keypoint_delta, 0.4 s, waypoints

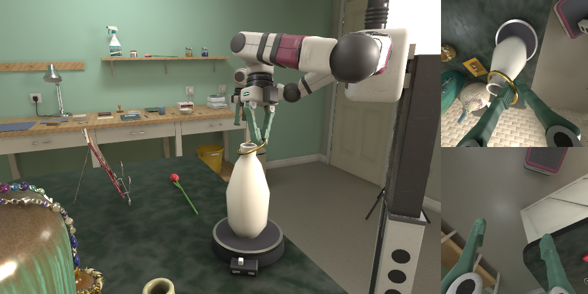R 95 280 1384, 0 100 0, -38 0 -92, 100. L 90 184 670, -3 94 -35, 77 24 59, 0. Camera 451, 0 28 96, 100 1 0

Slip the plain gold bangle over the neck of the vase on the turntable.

R500500500 L502515502511504509488497491
